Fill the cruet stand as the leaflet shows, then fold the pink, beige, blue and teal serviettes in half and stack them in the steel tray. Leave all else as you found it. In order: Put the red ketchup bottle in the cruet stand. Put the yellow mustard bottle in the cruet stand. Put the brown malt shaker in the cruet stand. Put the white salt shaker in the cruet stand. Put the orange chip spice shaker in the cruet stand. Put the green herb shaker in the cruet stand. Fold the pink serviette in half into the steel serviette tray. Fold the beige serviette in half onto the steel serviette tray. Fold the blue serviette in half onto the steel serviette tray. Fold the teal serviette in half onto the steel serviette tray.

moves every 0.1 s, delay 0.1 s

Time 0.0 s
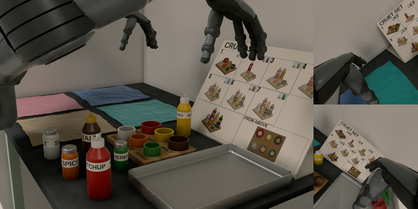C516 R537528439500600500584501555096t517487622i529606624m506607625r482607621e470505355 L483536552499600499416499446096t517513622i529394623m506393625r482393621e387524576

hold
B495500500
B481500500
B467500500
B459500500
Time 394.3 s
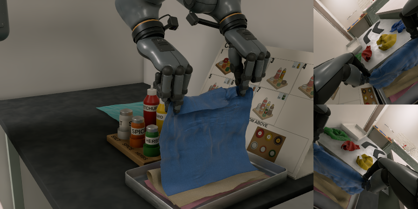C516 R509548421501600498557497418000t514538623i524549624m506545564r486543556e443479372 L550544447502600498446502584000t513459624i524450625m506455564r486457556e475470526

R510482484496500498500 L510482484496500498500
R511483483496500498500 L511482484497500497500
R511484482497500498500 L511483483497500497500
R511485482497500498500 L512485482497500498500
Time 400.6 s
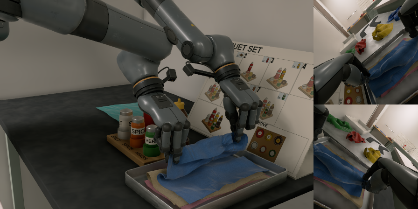C516 R509579423503600494557493418000t514538623i524548624m506545564r486543556e444495382 L549577451504600495446506584000t513459624i524450625m506455564r486457556e476486523

R507506488496500497500 L506508490496500497500
R506507489496500497500 L506509492496500496500
R506509491495500496500 L505510492495500496500
R505509492495500497500 L504511493495500497500
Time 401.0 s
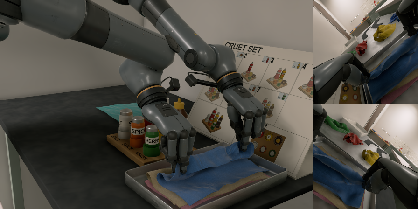C516 R512582418508599488556485419000t514538623i524548624m506545564r486543556e444496383 L552580446508599488447514583000t513459624i524450625m506455564r486457556e476492521

R505507493495500497500 L504509494495500497500
R503506494496500498500 L503506496496500498500
R502504497498500498500 L502504498498500499500
R501501498 L501502499499500499500
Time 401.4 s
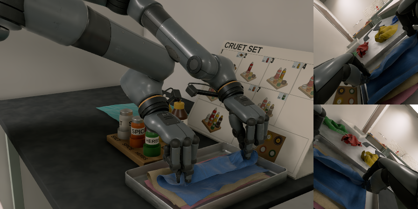C516 R514585416511598483556479420000t514538623i524548624m506545564r486543556e444498386 L554583444511598483447521582000t513459624i524450625m506455564r486457556e475498520

hold
hold
hold
hold
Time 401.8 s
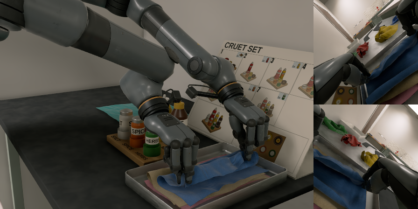C516 R514585416512598483556479420000t514538623i524548624m506545564r486543556e444498386 L554584444512598482447521582000t513459624i524450625m506455564r486457556e475499520

hold
hold
hold
R501499497 L501499497t506483494
R503499495t504514496i499489495m500500502r500499502 L502499495t505487496i499512495m500501502r500501503
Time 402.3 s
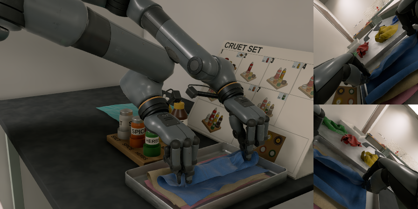C516 R514585416512598483556479420000t514538623i524548624m506545564r486543556e444498385 L554584444512598482447521582000t513459624i524450625m506455564r486457556e475499520

R503499495t503503499i500503500m500500506r500499505 L503498495t505499499i500500499m500500506r500503506
R502499497t503502500i500504500m500499510r500500507 L503498496t504501500i500497500m500501510r500501507
R502498498t503495500i501510500r500500507 L502499497t505507500i501491500m500500509r500500507
R502498498t503497501i500506500m500500505r500499505 L501499497t505503500i501495500r500500505
